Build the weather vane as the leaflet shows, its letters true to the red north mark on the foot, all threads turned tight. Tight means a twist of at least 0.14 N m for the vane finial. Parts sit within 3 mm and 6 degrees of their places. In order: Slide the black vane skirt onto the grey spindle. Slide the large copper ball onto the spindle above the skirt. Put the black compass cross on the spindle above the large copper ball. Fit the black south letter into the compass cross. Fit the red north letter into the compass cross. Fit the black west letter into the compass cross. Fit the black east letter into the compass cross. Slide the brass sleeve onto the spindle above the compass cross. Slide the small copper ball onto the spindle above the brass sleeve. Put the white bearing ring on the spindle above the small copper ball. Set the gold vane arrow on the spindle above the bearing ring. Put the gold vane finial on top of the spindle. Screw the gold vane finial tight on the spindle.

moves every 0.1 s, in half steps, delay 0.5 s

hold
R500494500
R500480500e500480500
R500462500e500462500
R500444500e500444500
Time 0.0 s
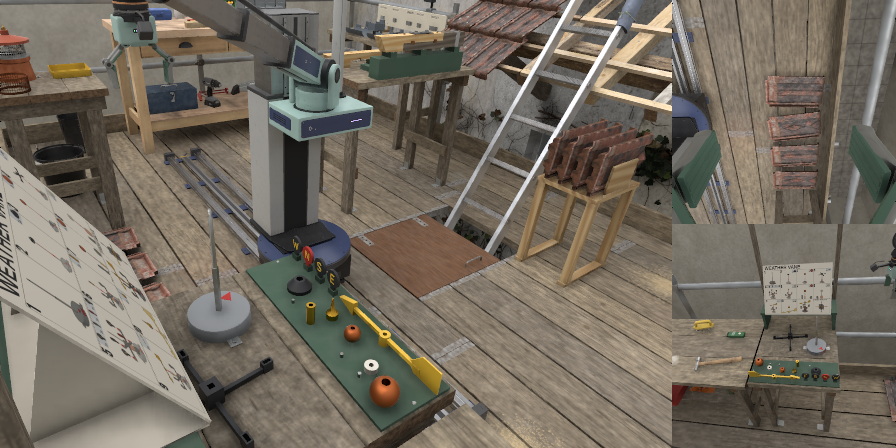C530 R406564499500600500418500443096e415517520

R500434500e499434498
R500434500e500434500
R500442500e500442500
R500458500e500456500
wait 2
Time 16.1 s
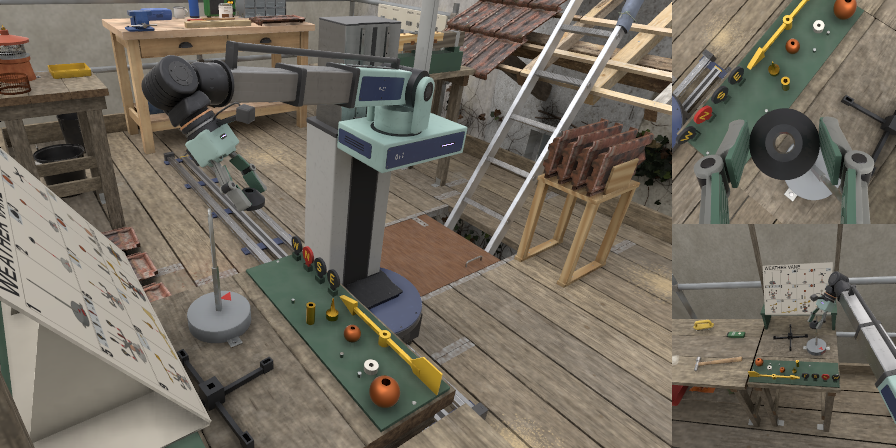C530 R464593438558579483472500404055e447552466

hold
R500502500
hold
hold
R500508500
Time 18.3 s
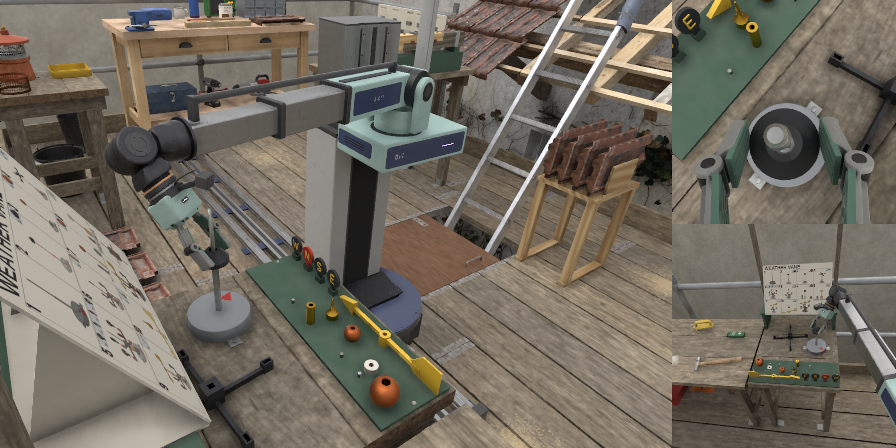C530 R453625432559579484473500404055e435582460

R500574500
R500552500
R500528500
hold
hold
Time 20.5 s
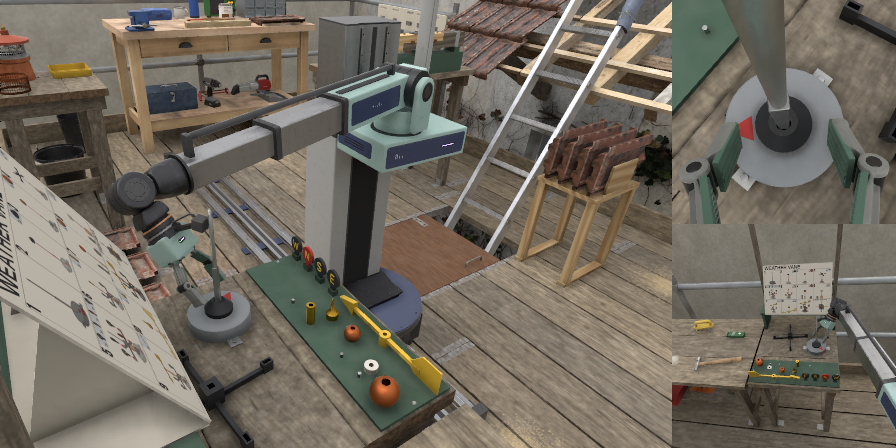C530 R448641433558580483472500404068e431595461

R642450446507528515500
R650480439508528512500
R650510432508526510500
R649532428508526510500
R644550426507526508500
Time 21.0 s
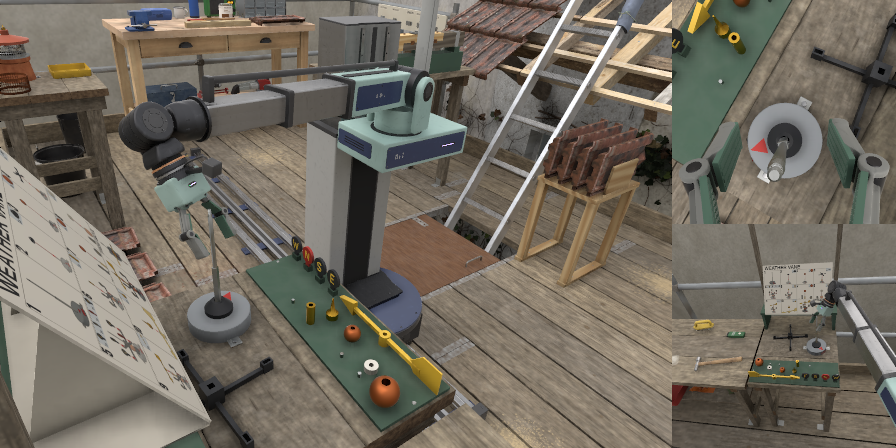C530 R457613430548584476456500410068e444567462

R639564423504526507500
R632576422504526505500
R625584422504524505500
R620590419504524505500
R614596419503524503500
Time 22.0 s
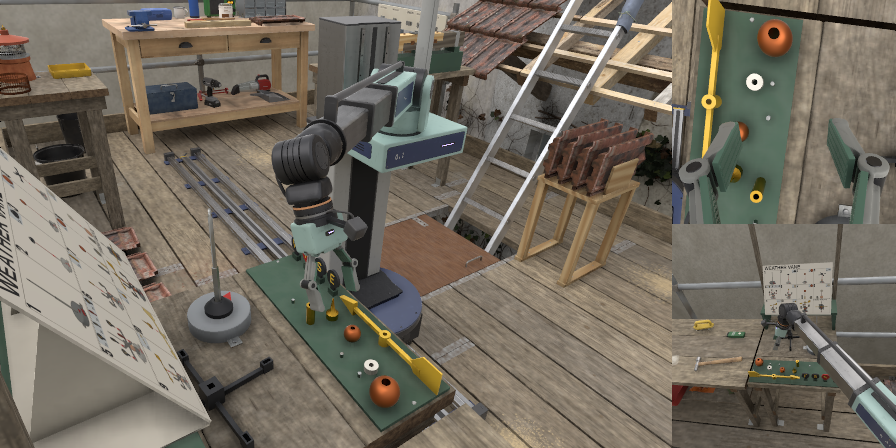C530 R513625401526592471426500433068e508575440

hold
hold
R500502500
hold
hold
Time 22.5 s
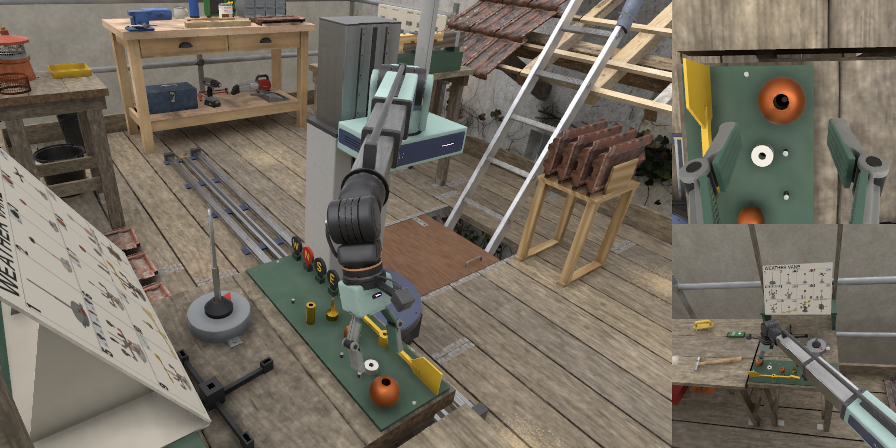C530 R528642389521593469418500442068e521589430

R502502499497500499500
R501506497492500496500
R503512495486500490500
R504520492478500484500
R506524492473500482500
R507528489472500480500
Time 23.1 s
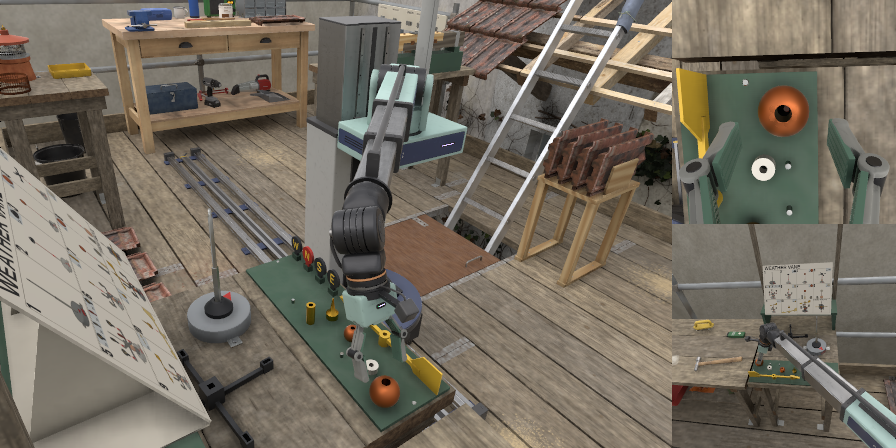C530 R529644388522593469418500443068e521590430

R509536489478500484500
R509542489
R509542489
R508536491497500499500
R504522494
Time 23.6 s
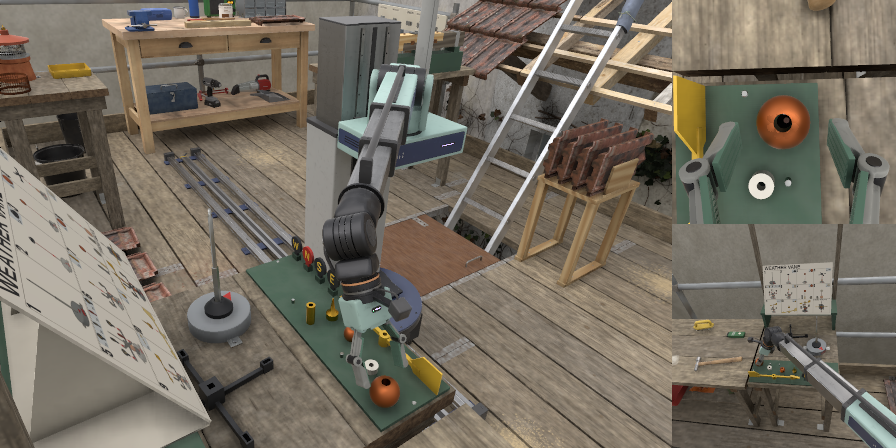C530 R530647387530585457418500443068e518597435

hold
hold
R500502500500500500474
hold
hold
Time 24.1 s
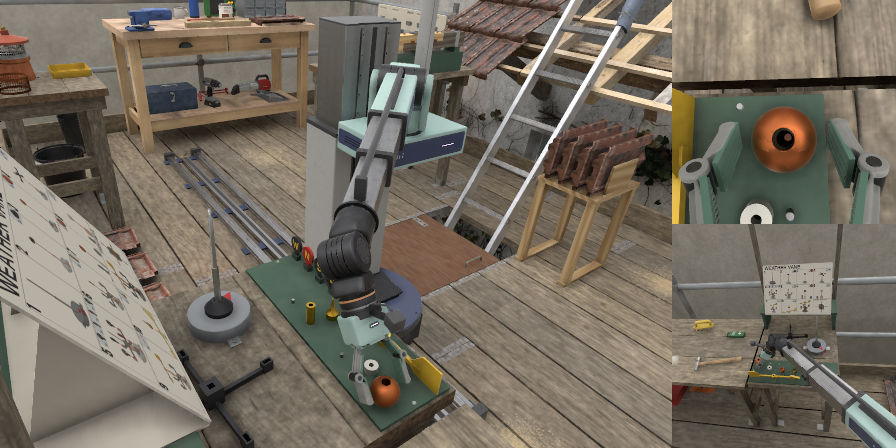C530 R531654385534581452418500443068e518605436

hold
hold
hold
hold
hold
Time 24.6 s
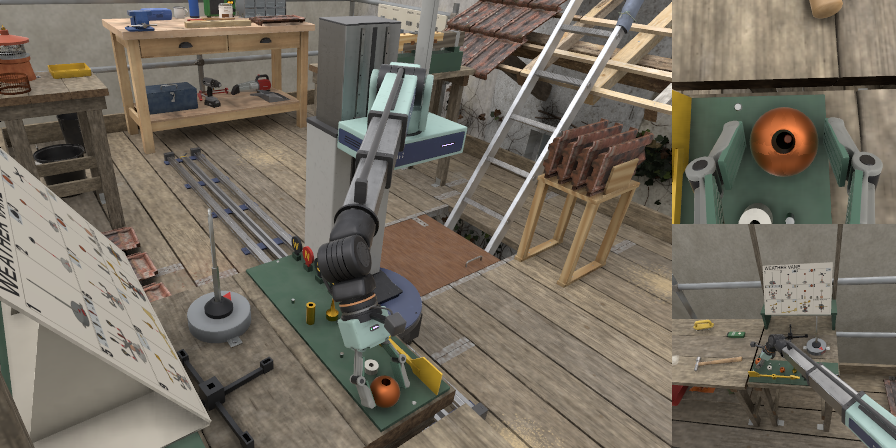C530 R531655385534581452418500443050e518606436

R500482500
R496462501500502500500
R483426512500506500500
R462400525501512502500
R438380540503516501500
R421374552503518501500
R412370553503514501500
R412366551503512501500
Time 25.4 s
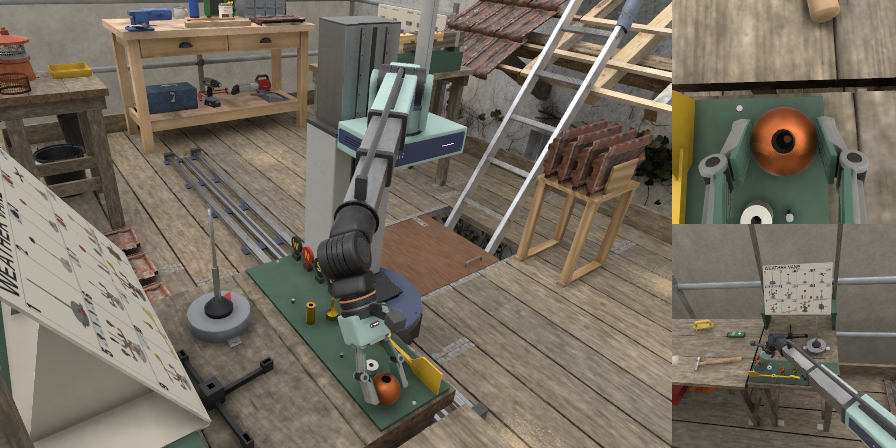C530 R531650385533581452418500443050e518602437

R407368550503514501500
R400376555500520500500
R390388562500528500500
R382400569497536499500
R375410574498544501500
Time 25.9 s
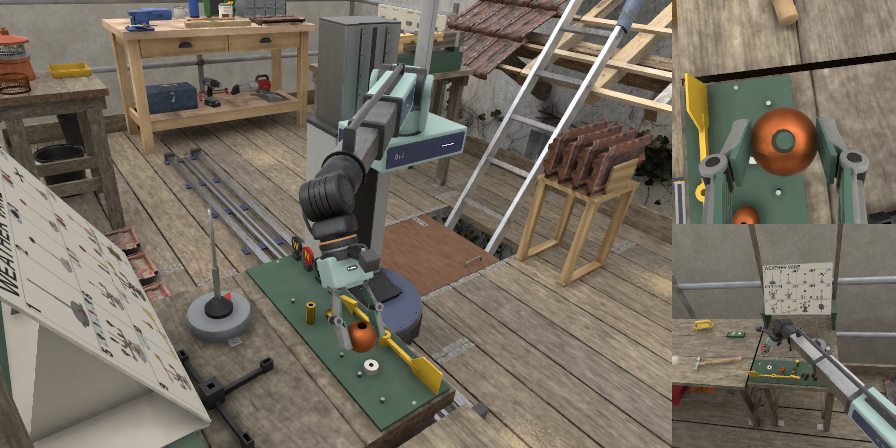C530 R516626394527582450412500452050e508580446

R370420578498548501500
R367426581498550501500
R364434584498552501500
R363442587498554501500
R364450586498554501500
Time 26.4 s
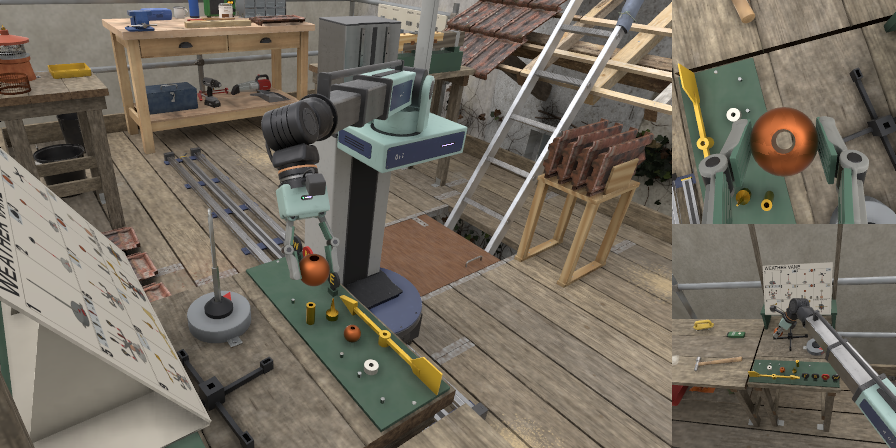C530 R495604406518582446405500470050e495561460

R375462578498550501500
R392476568498544501500
R424496549500532500500
R453510531500520500500
R477514514
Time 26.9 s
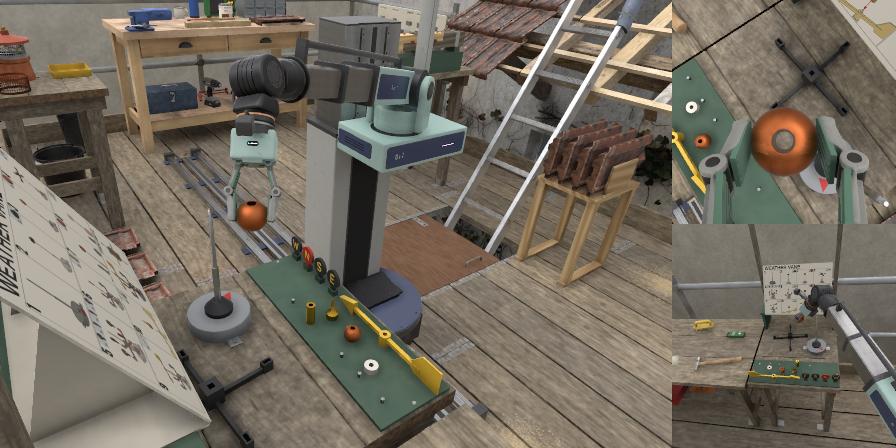C530 R468591422497581442400500504050e482550476

hold
hold
hold
R500510500
R500518500
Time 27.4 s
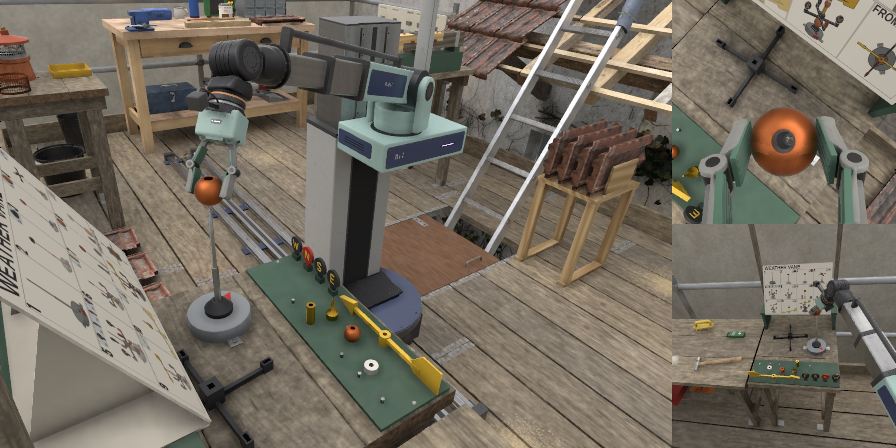C530 R453589432485581443403500525050e475548484

R500526500
R500532500
R500544500
R500560500
R500588500
R500612500
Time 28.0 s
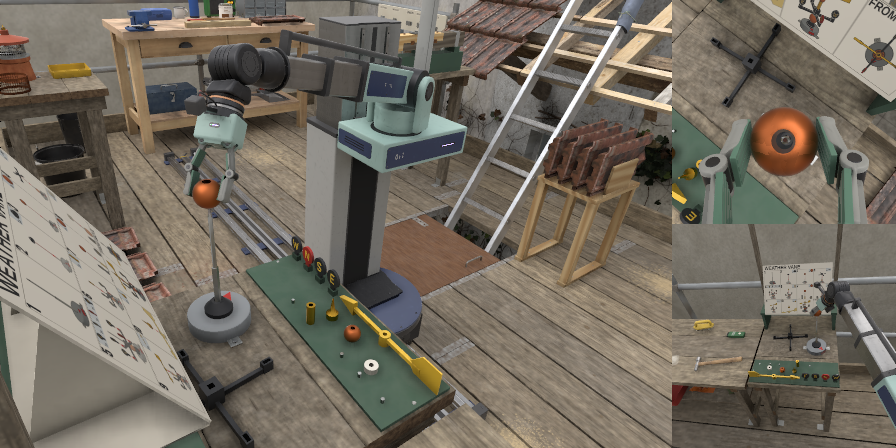C530 R453591432485581443403500526050e475551484

R501624502
R501622502
R501600502
R500580500
R500576500
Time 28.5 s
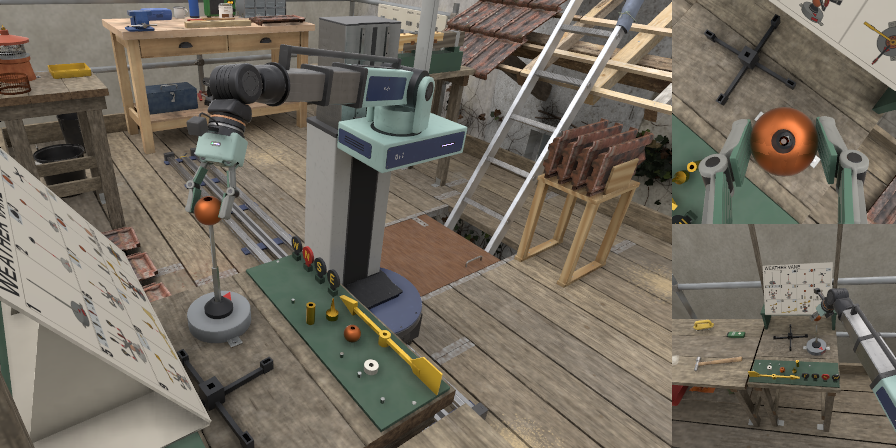C530 R452603432485581443403500526050e475563484

R500584500
R500594500
R501592502
R501576502
R501554502
